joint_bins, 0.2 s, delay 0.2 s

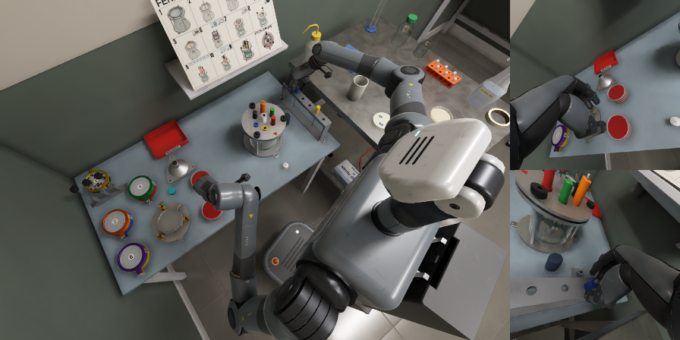R joints 25 76 -35 70 115 -53 -60, 557 -522 148, 1 0 -100, 76 65 1, 32, tips 16 23 123, 26 71 125, 6 71 124, -13 40 67. L joints 9 27 -34 133 2 -97 45, 475 131 244, 1 1 -100, -100 -3 -1, 37, tips 17 -20 124, 26 -73 125, 6 -73 125, -13 -40 66. Torso joints 782. Base. Camera 180 229 1043, 27 -30 -92, -77 -64 -2

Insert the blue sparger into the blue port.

128 128 128 128 128 128 128 47 128 130 128 128 125 127 128 126 128 128 128 128 128 128 128 128 128 128 128 98 128 128 128 128 128 128 128 128 128 128 128 128 128 128 128 128
